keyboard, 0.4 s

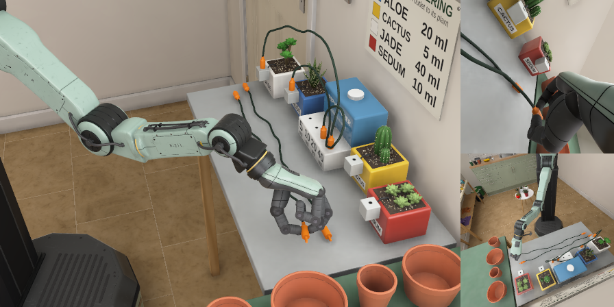R 114 854 822, 11 86 -50, 99 -12 2, 3, tips 22 39 128, 25 69 131, 8 54 76, -14 52 68. Camera 907, -3 61 79, 100 5 0

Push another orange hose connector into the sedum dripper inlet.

> d10 r38 w7 i17 e15 l12 x3 thumb 1 6 -3 index 1 -5 -4
